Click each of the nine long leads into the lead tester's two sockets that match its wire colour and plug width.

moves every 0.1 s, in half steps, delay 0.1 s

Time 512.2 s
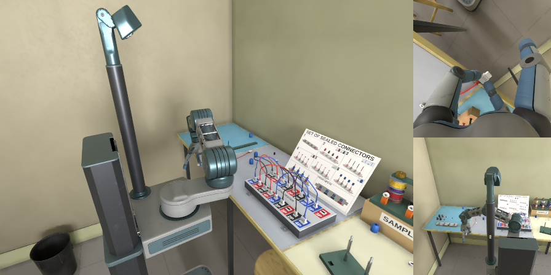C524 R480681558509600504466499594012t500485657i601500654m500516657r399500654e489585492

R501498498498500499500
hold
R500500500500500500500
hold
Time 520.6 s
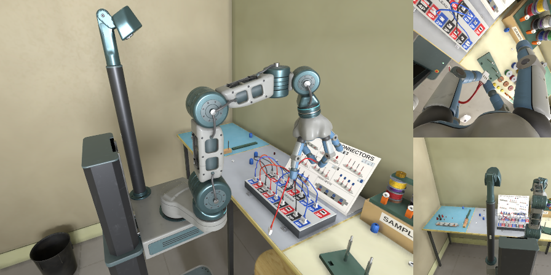C524 R582593402526597496539486409010t500487656i599500655m500516657r402500656e497542392

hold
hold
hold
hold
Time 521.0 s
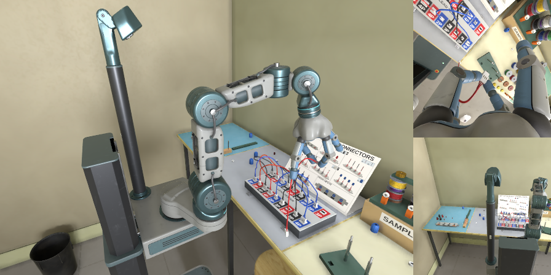C524 R582593402526597496539486409010t500487656i599500655m500516657r402500656e497542392

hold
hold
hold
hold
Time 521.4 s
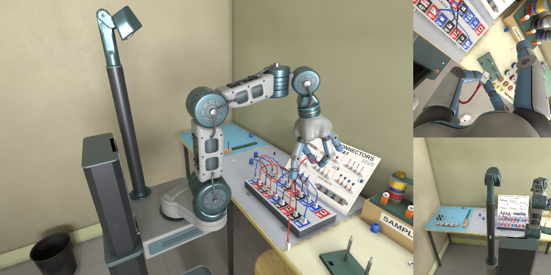C524 R582593402526597496539486409010t500487656i599500655m500516657r402500656e497542392

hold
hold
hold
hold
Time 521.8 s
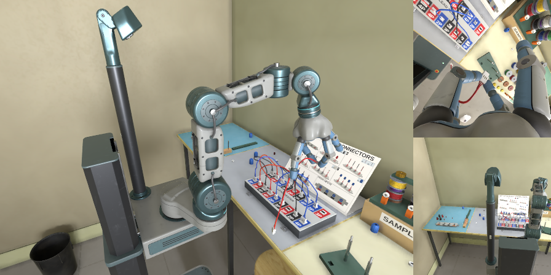C524 R582593402526597496539486409010t500487656i599500655m500516657r402500656e497542392

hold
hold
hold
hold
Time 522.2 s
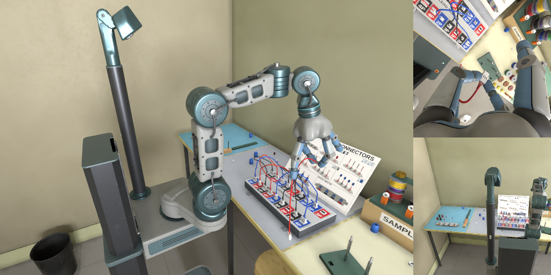C524 R582593402526597496539486409010t500487656i599500655m500516657r402500656e497542392

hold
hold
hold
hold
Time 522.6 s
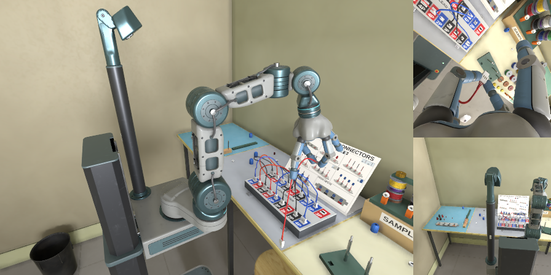C524 R582593402526597496539486409010t500487656i599500655m500516657r402500656e497542392

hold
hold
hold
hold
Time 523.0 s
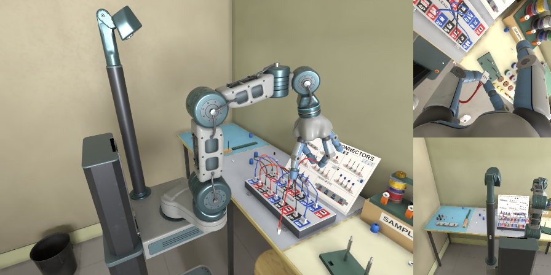C524 R582593402526597496539486409010t500487656i599500655m500516657r402500656e497542392

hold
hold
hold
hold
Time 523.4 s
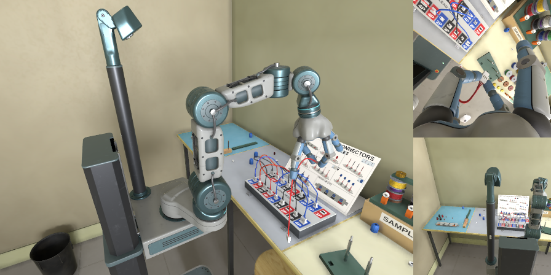C524 R582593402526597496539486409010t500487656i599500655m500516657r402500656e497542392

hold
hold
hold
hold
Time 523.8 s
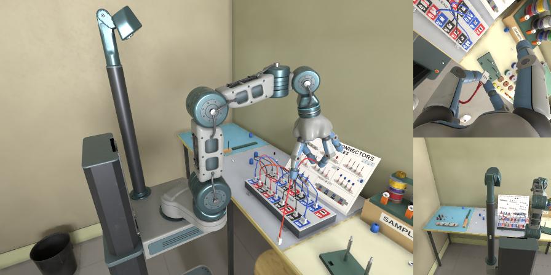C524 R582593402526597496539486409010t500487656i599500655m500516657r402500656e497542392

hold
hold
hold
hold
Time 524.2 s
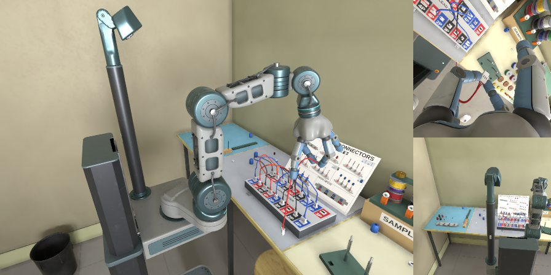C524 R582593402526597496539486409010t500487656i599500655m500516657r402500656e497542392

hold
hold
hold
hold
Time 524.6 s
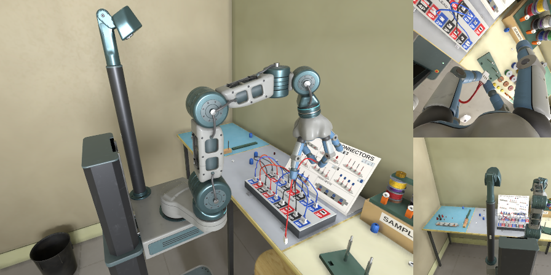C524 R582593402526597496539486409010t500487656i599500655m500516657r402500656e497542392

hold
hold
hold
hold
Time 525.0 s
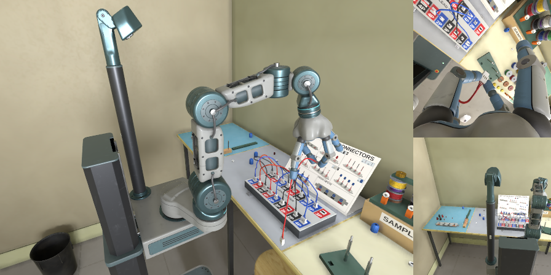C524 R582593402526597496539486409010t500487656i599500655m500516657r402500656e497542392

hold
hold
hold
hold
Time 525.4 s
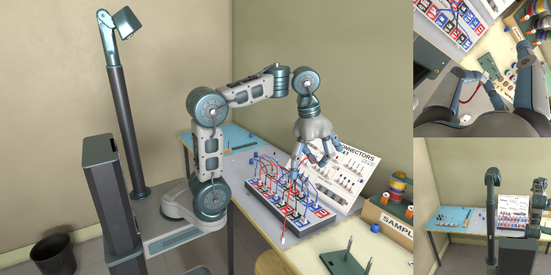C524 R582593402526597496539486409010t500487656i599500655m500516657r402500656e497542392

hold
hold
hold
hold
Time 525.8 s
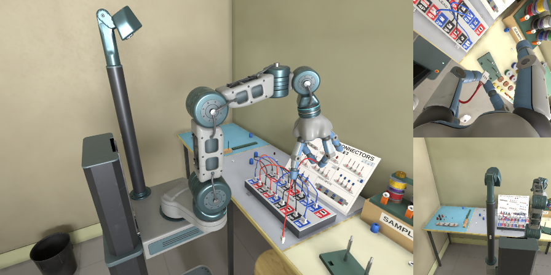C524 R582593402526597496539486409010t500487656i599500655m500516657r402500656e497542392

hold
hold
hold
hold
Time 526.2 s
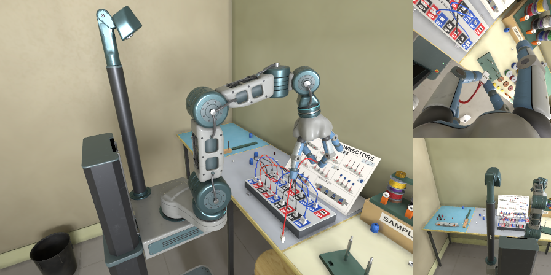C524 R582593402526597496539486409010t500487656i599500655m500516657r402500656e497542392

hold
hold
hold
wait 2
R499512497500500504500t500518489i499500500m500470480
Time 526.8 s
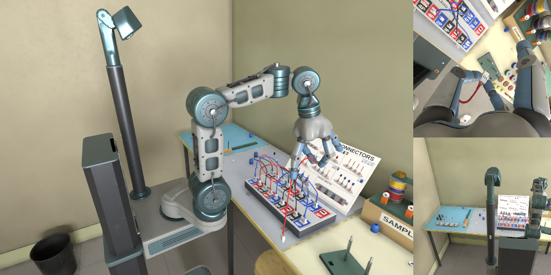C524 R582593402526597496539486409010t500487656i599500655m500516657r402500656e497542392

R498526495501500509500t500514492m500476486r501500500
R500546489503500516500t500512494i499500500m500480489
R502560490504500523500t500510495i498500501m500483491
R514578503507500526500t500508496m500485492
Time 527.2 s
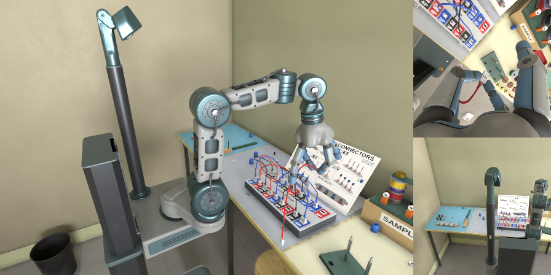C524 R581602400515599497540492409011t500486656i598500656m500516657r403500656e501542391

R530586522508500524500t500507496i499500500m500487493e576520497
R546576547509500510500t500507497m500488494
R559560565508498495500t500507497m500489495r499500500
R564550574506498489500t500506497m500490495
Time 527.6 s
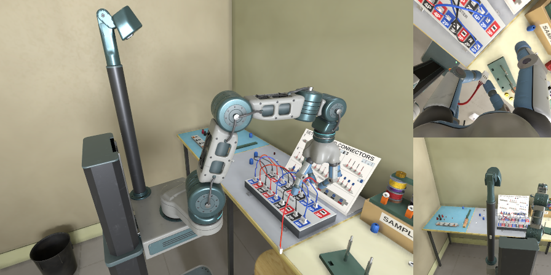C524 R590618408506600503541500409012t500485657i597500656m500516657r403500656e516546393

R570550574504500489500t500506497
R576548570502500494500m500491495
R578548566500500500500
R581552563495500507500m500491496
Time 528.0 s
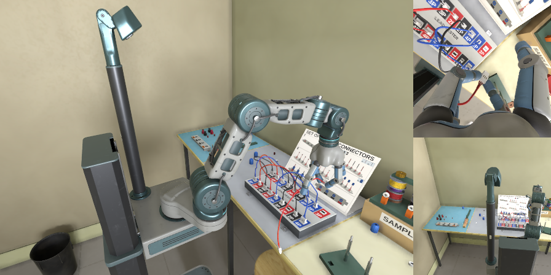C524 R605628423508600504541501409012t500485657i597500656m500516657r402500656e531552402

R577560557494500511500
R562576545492500516500t500505498e598576558
R542592529490500522500
R521600512486500525500
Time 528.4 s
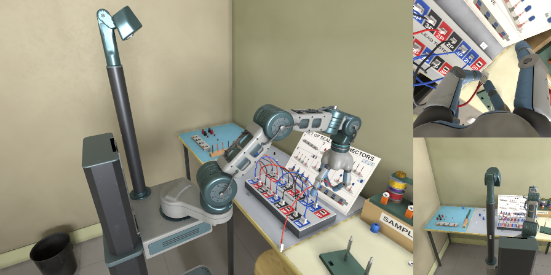C524 R618644432495600498541501409013t500485657i597500656m500516657r402500656e553567414

R503596503486500525500
R485576494486500525500
R473552487490500522500
R474532490492498516500
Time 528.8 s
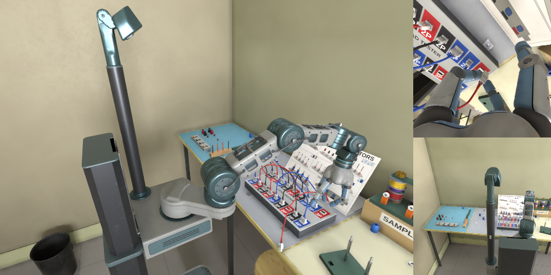C524 R615661431476597490540501409013t500485657i597500656m500516657r402500656e563580423

R481518493494498511500
R490508498
hold
hold
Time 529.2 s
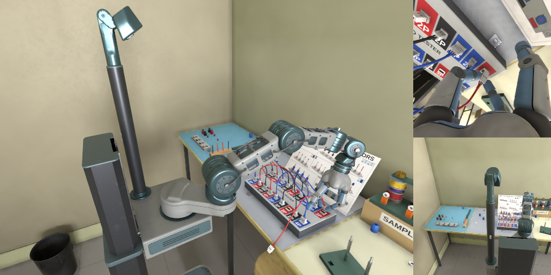C524 R613663430472595488541500409013t500485657i597500656m500516657r402500656e564582426

hold
hold
hold
hold
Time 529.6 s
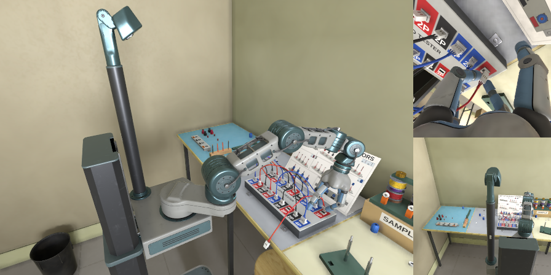C524 R613663430472595487541500409013t500485657i597500656m500516657r402500656e564581426

hold
R496502499
R493504497
R488504498
R490506498
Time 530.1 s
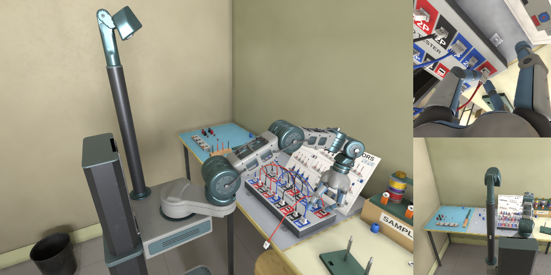C524 R612663429472595487541500409013t500485657i597500656m500516657r402500656e563581425

R494508500500498500500
R496510499
R496512499
R497516497
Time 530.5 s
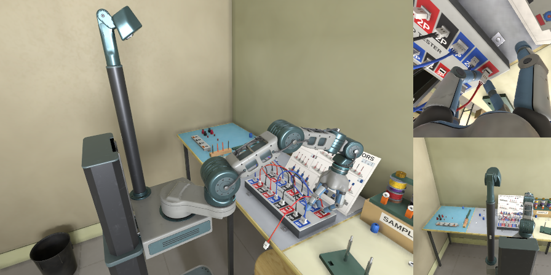C524 R611664429472595488542501409012t500486657i597500656m500517657r402500656e563580424

R502514501
R507512505
R510508508
R509506505
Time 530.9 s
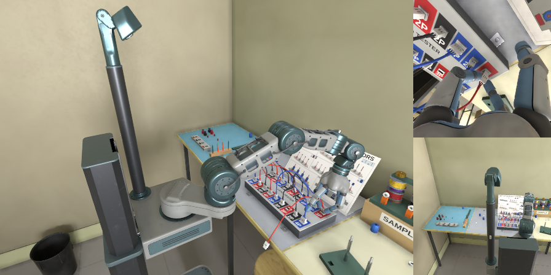C524 R612665429471595488541501409012t500486657i597500656m500517657r402500656e564582425

R507504505
R505504504
R503504503498500499500
hold
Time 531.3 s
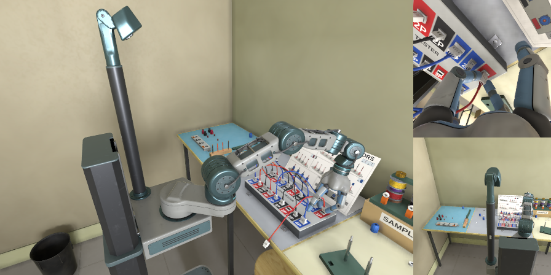C524 R613665430472595487542500409012t500486657i597500656m500517657r402500656e564583427

R502504501
hold
R500502500
R498498499
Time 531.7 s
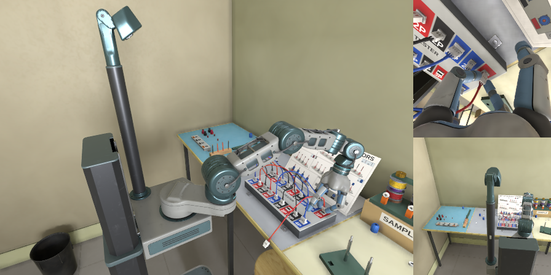C524 R613665430472595487541500409012t500486657i597500656m500517657r402500656e564583427

R496494499
R493492497
R493492497
hold
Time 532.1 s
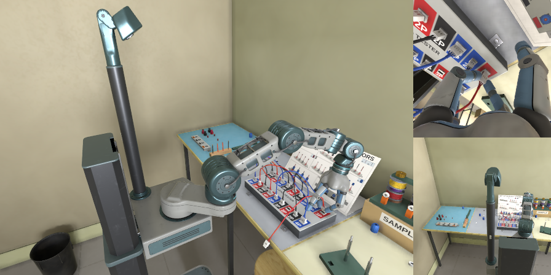C524 R612664430472595487542499409013t500485657i597500656m500517657r402500656e563581426

hold
hold
hold
hold
R497500497502498501500
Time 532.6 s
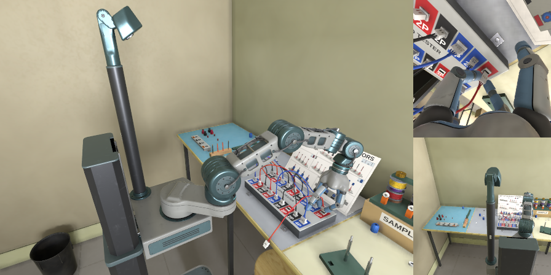C524 R612664430472595487541500409013t500485657i597500656m500517657r402500656e563581426

R495504496502496501500
R497510497e498510489
R498514499e497512490
R499512497
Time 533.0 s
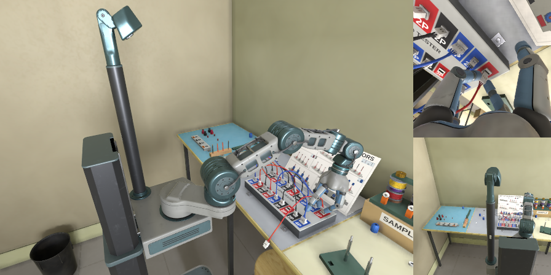C524 R611665429472595487543501410012t500486657i597500656m500517657r402500656e563582424

hold
R502508501
R506508502
R507508503
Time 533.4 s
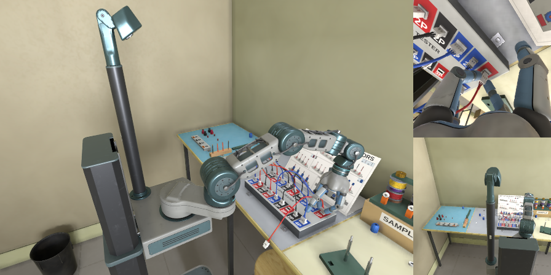C524 R612665429471595488542501409012t500486657i597500656m500517657r402500656e564583424

R507506505
hold
hold
hold
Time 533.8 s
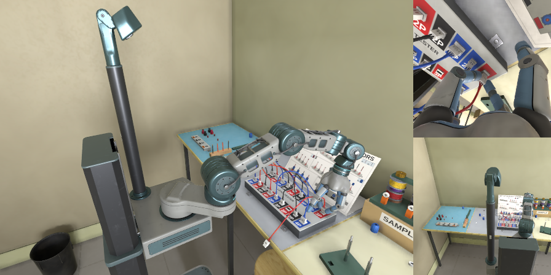C524 R613665430471595487543501410012t500486657i597500656m500517657r402500656e564584426

Rt500507497i503500499m500487494r498500499
Rt500514492i505500498m500477486r496500498
R502510501t500521487m500467477
R502516501i501500500m500467477r499500500
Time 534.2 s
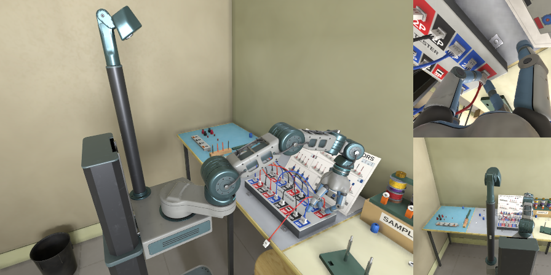C524 R612666430471595487543501410011t500486656i601500654m500516657r400500654e564584426

R502520501t500521487i498500501r502500501
R501524503
R499524502i497500501
hold
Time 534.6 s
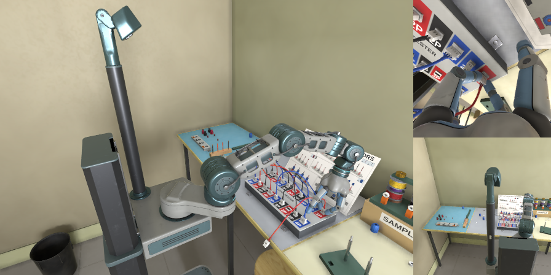C524 R613667430472595488542501409010t500487656i599500655m500516657r401500655e564585425

hold
R499510497502498494500
R498504499504498489500t500520488r501500500
R496504499505500487500t500514492i507500497m500475485r494500497e473480464
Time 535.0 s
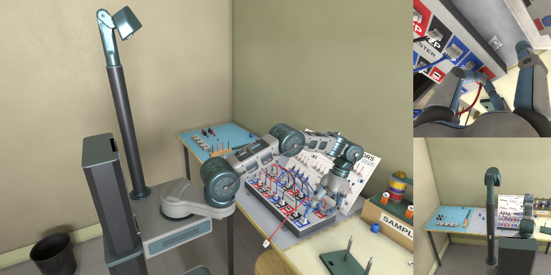C524 R613667430475596489543500410010t500487656i597500656m500516657r402500656e563583422

R496504499507500488500t500501498i518500490m500492495r485500491
R497502497505498491500t500493501i520500487m500504500r476500484
R499500497t500492502i516500489m500506501r479500485
R499492502502496494500t500492502i511500491m500507501r481500485
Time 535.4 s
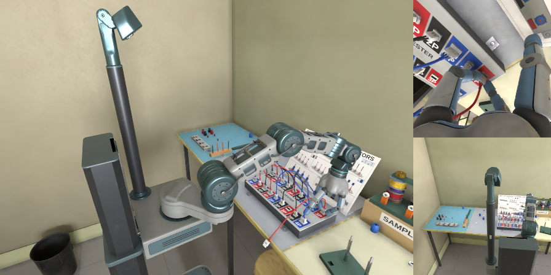C524 R613667430481598492542501409017t500483656i616500644m500518657r390500649e560580417

R503478503504496491500t500493502i508500493m500504501r481500484
R511462506505498487500t500494502i504500497m500501500r481500483
R520454510508498484500i503500497r480500481
R533448515511498476500t500501500r483500482
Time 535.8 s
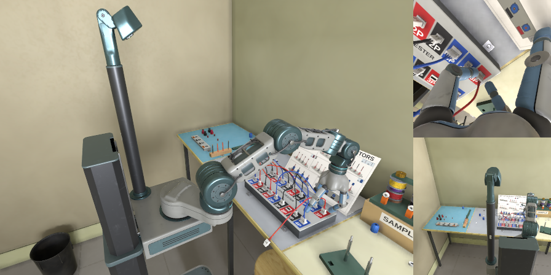C524 R616661431491600496543500410028t500475658i623500639m500522657r376500638e556575415

R544442519513500471500t500503499r488500487
R553434524516500470500r493500491
R558432526515500472500r494500493
R558426526512500475500r501500501e493492495
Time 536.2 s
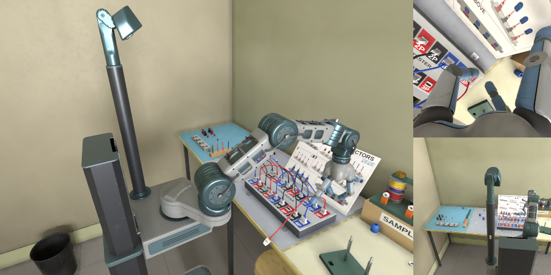C524 R628648436513599506543500410025t500478657i624500638m500522657r368500630e551569412

R555426525510500480500r506500506
R542424520r508500508
R533424515500500500500
R520432510497500507500r503500503
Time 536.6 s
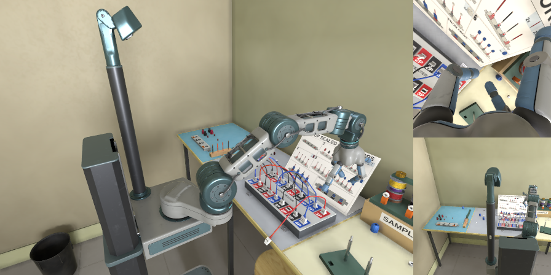C524 R637632440521597510543500410025t500478657i624500638m500522657r375500636e554569414

R511444506496500511500
R504464500495500509500
hold
R498498499
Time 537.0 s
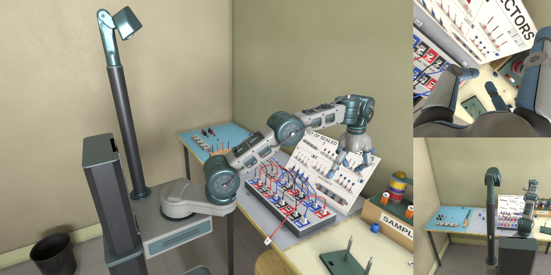C524 R638624441516598507543500410025t500478657i624500638m500522657r376500638e560571419

hold
hold
hold
Re499492504
